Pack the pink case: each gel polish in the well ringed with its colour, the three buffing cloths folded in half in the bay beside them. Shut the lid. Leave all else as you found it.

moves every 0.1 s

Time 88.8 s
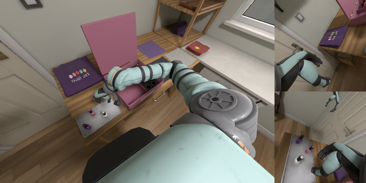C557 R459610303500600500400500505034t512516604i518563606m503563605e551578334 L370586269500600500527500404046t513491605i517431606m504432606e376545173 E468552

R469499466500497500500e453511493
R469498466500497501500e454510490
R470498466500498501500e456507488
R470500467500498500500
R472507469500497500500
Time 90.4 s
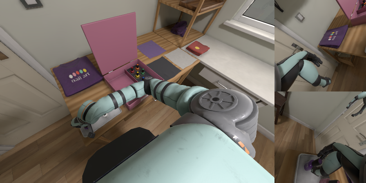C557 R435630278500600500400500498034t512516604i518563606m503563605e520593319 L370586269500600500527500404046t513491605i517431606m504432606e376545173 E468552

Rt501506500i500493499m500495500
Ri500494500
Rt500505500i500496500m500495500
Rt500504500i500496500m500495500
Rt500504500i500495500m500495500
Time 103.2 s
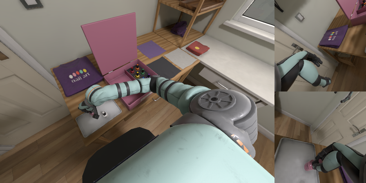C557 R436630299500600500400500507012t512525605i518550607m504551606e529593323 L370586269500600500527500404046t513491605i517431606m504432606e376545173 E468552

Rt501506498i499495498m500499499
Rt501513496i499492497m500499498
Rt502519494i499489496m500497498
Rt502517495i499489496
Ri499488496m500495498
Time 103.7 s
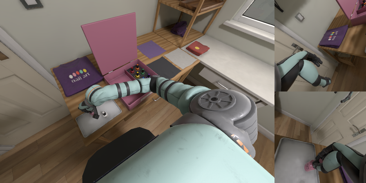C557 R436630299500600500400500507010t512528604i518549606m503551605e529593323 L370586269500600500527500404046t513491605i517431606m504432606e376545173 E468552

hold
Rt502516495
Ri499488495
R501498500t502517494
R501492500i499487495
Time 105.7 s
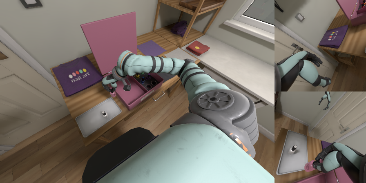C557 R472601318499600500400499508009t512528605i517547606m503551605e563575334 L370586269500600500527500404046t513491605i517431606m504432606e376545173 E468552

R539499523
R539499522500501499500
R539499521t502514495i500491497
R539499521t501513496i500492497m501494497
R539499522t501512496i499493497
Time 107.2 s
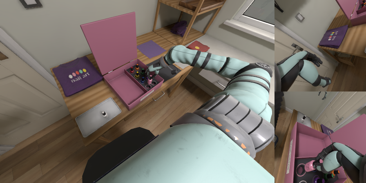C557 R527613350499600500400499510009t512528604i518547605m504551605e609557308 L369586269500600500527500404046t513491605i517431606m504432606e375545173 E468552

R502522500t503516495i500491497
R501516499t503517494
R500510498t502512497i499494498m500494498
R500504498t502512496
R500500499500501500500
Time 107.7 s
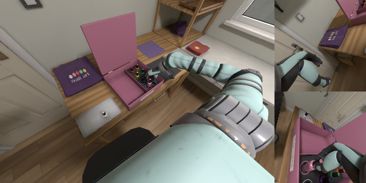C557 R527620350500600500400500510009t512528605i518548606m503551605e608564307 L369586269500600500527500404046t513491605i517431606m504432606e376545173 E468552

hold
hold
R501501497501500502500
R502504495501500503500
R502505496501500502500
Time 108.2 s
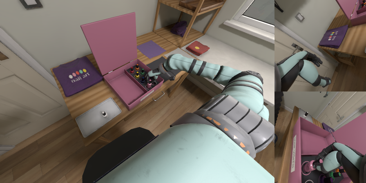C557 R528622349497600501401497510009t512528605i518548606m503551605e609565306 L369586269500600500527500404046t513491605i517431606m504432606e376545173 E468552

R501506498
R500508499
R500510499
R500511499
R501510499
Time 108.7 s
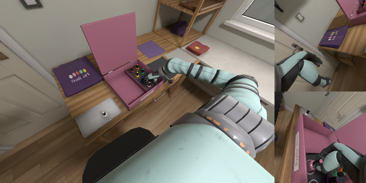C557 R528628349497600501401497510009t512528605i518548606m503551605e608569305 L369586269500600500527500404046t513491605i517431606m504432606e376545173 E468552

R501508500
R501505500t501509497i500495498m501495498
Rt500503499i500498499m500498499
R500500499t500499500i500501500m500501500
Rt500499500i500502500m500502500
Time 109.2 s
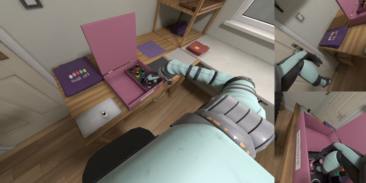C557 R528630350497600501401497510012t512526605i518548606m503552605e608571305 L369586269500600500527500404046t513491605i517431606m504432606e376545173 E468552

Rt500499500i500502500m500502500
Rt500498500i500503500m500503500
Rt500495500i499507500m500505500
Rt501494500i500509500m500506500
Rt501496500m500503500
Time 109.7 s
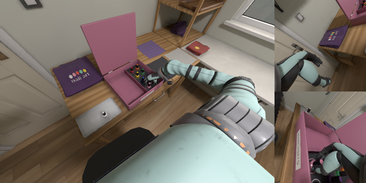C557 R528630350497600501401497510025t512521605i518557605m503558605e608571304 L369586269500600500527500404046t513491605i517431606m504432606e376545173 E468552

Ri500503500
hold
hold
R501492499t500499500i500501500m500501500
R501485499
R500478499
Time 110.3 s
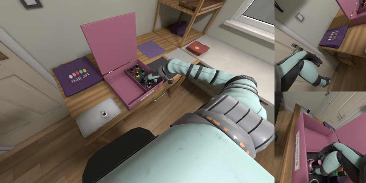C557 R528627349497600501401497510027t513519605i518559606m503559605e608569305 L369586269500600500527500404046t513491605i517431606m504432606e376545173 E468552

R499471498
R495466495
R488464490t500498500i500502500m500502500
R478473482t500497500i500503500m500503500
R470485476
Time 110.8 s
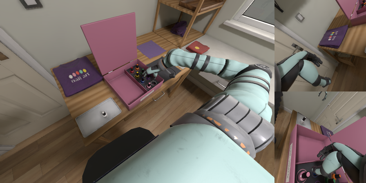C557 R522611345497600501401497511031t513518605i518561606m503561605e609558308 L369586269500600500527500404046t513491605i517431606m504432606e375545173 E468552

R467493474
R466498473
R466499473e481524515
R466498473499500500500e476526517
R466498472e471527517
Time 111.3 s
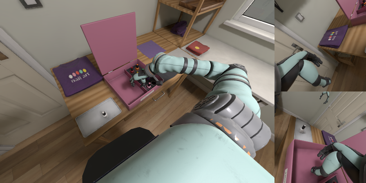C557 R503610331498600501401498510034t513516605i518562606m503563605e599567317 L370586269500600500527500404046t513491605i517431606m504432606e376545173 E468552

R466499473
R466499473500500500500
R466498472
R466498473
R466499473499500500500
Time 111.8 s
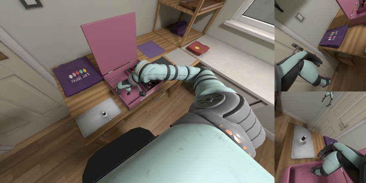C557 R483610316499600501401498511034t513516605i518562606m503563605e579580326 L370586269500600500527500404046t513491605i517431606m504432606e376545173 E468552

R467499473
R467498473500500500500e451517506
R467498472e451516502
R467500473500500499500e452513499
R470509476e460514493
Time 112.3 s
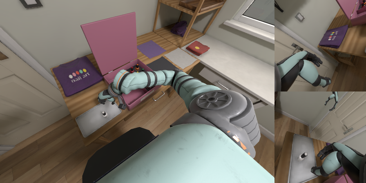C557 R464610301500600500401500511034t513516605i518562606m503563605e552588329 L370586269500600500527500404046t513491605i517431606m504432606e376545173 E468552

R475519479e472518488
R486526487e489520486
R496529495e503519486
R501526499
R502521500
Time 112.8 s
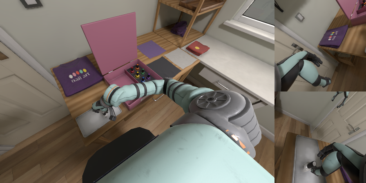C557 R457624296501600500401501511034t513516605i518562606m503563605e546597322 L370586269500600500527500404046t513491605i517431606m504432606e376545173 E468552

R501516500
R501511500
R501505500
hold
hold
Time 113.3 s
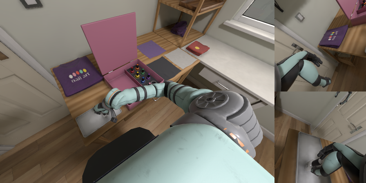C557 R457630296500600500401500511034t513516605i518562606m503563605e548600320 L370586269500600500527500404046t513491605i517431606m504432606e376545173 E468552

Rt500504500i500497500m500497500
Rt500506500i500494500m500495500
Rt500506500i500494500m500495500
Rt500505500i500494500m500495500
Rt500505500i500494500m500495500
Rt500504500i500494500m500495500
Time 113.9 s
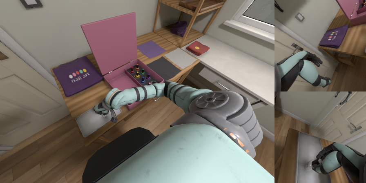C557 R457630296500600500401500511018t513524605i518554606m503555605e548600320 L370586269500600500527500404046t513491605i517431606m504432606e376545173 E468552

Rt500505500i500494500m500494500
Rt500501500i500493500m500494500
Rt500500499i500499500m500494500
Rt500503499i500496498m500499499
Rt501511498i499493498m500499499
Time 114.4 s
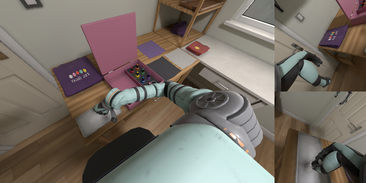C557 R457630296500600500401500511013t512524605i518550606m503549606e548600320 L370586269500600500527500404046t513491605i517431606m504432606e376545173 E468552

Rt501516496i499491497m501498498
Ri499491497
Ri500490496m501496498
Rt502514496
hold
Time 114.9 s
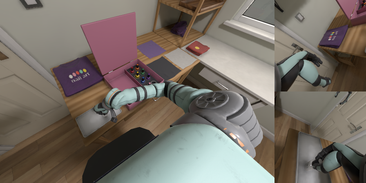C557 R457630296500600500401500511010t512526605i519549606m504550605e548600320 L370586269500600500527500404046t513491605i517431606m504432606e376545173 E468552

hold
R501492499
R501485499
R501477500
R501470500
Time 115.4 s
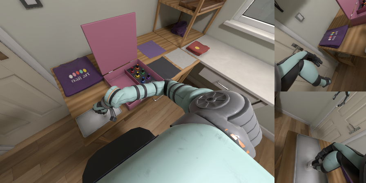C557 R457624296500600500401500511010t512526605i519549606m504550605e546597322 L370586269500600500527500404046t513491605i517431606m504432606e376545173 E468552

R501463499t503515495m500495498
R503458501t504516494i498489496
R509459506t504518494i498488496m500494498
R517464512
R526477519i499487495
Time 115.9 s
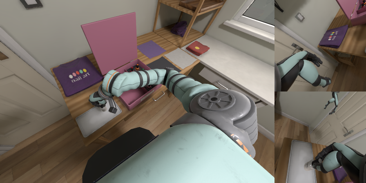C557 R460604298500600500401500511010t514527605i518550606m504549605e545585331 L370586269500600500527500404046t513491605i517431606m504432606e376545173 E468552

R533490525t502517494
R536497527e549494498
R536499527e549495494
R535499527e548491492
R535499527e547488490
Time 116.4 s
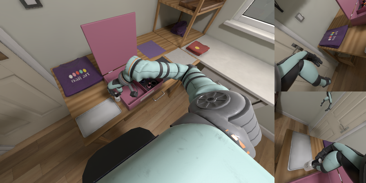C557 R479602313500600500401500511010t514527605i519549606m504549606e570580330 L370586269500600500527500404046t513491605i517431606m504432606e376545173 E468552

R535499527e545486487
R535499527e542485485
R535499527e539484483
R535499527e534483483
R535499527e531483482
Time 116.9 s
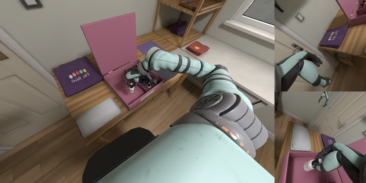C557 R498602328500600500401500511010t514527605i519549606m504549606e593571321 L370586269500600500527500404046t513491605i517431606m504432606e376545173 E468552

R535499526e528484482
R535499526e525485482
R535499527e519488484
R535499527e516491485
R535499526e512495487
